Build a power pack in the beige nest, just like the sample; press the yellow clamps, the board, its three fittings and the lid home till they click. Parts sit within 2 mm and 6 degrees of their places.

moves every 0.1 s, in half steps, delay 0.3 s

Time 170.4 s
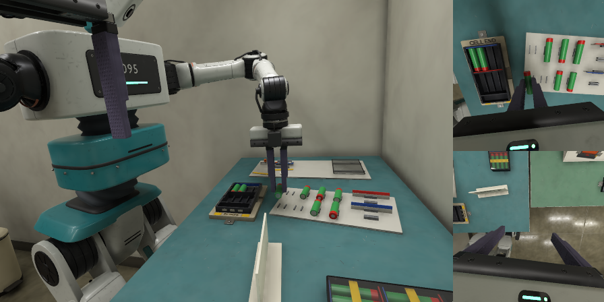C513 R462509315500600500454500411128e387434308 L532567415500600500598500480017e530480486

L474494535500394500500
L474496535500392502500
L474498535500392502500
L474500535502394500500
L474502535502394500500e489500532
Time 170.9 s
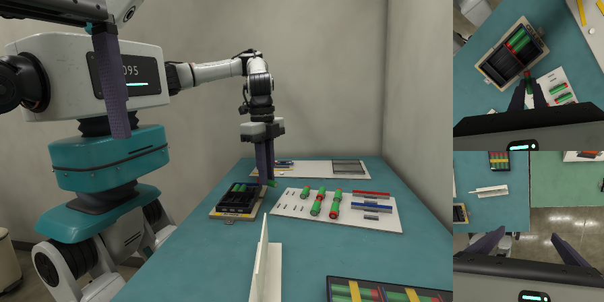C513 R462509315500600500454500411128e387435308 L525564424501600500570500571017e528477496

L474504535502392500500e487500530
L474506535500392500500e485504530
L474510533502394500500e487510530
L480512528500394502500e488510528
L483516523500396502500e489512520
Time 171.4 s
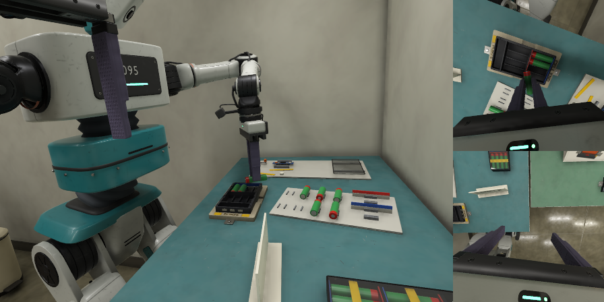C513 R462509315500600500454500411128e387435308 L518565434500600500476500597017e524478505

L489514514502416500500
L494512507502440500500
L500506502500464500500
L500504500500484500500
L500502500
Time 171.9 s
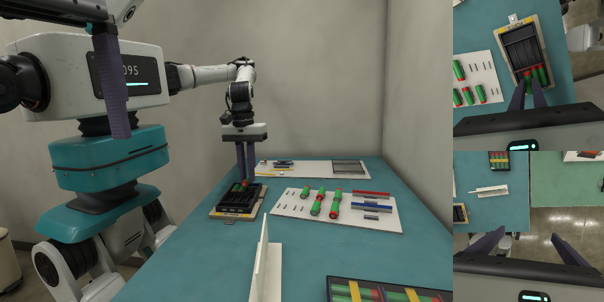C513 R462509315500600500454500411128e387435308 L513568440500600500409500542017e521481512

hold
hold
hold
L498506498e502518502
L498512498e498532502
L500516500500500498500e498530500
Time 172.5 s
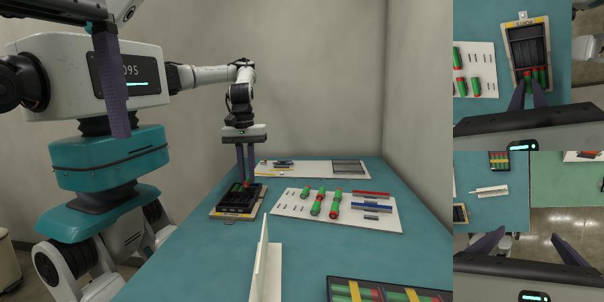C513 R462509315500600500454500411128e387435308 L513569440500600500405500532017e521482512

L500514500
L500512500
L500510500
L500506500
L500504500500500500510
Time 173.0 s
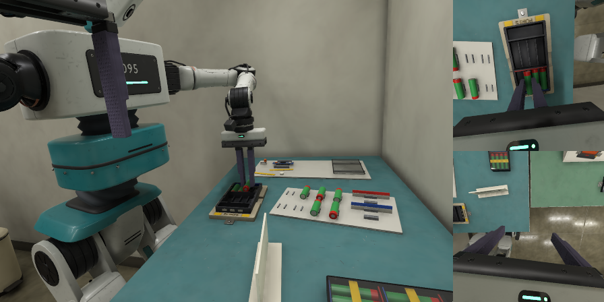C513 R462509315500600500454500411128e387434308 L513572440501600501405500532017e521487512

L500502500500500500505
hold
hold
hold
hold
